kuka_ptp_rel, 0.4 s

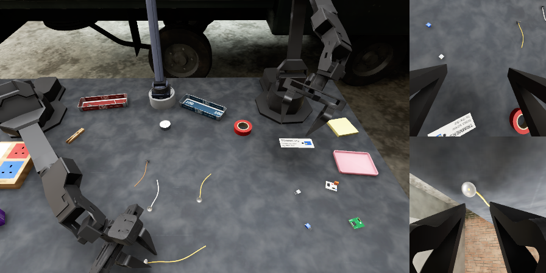R joints 35 60 40 32 44 -48, 593 0 27, 28 65 -71, -92 39 0, 26. L joints 3 -28 133 30 51 140, 346 376 176, 41 -41 -82, -52 -84 16, 66. Camera 774 111 614, -68 5 -73, 7 100 0

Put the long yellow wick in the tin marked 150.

R: PTP_REL {A1 0.26, A2 2.48, A3 -2.57, A4 -0.02, A5 -0.04, A6 0.04}
R: GRIP(23.3)
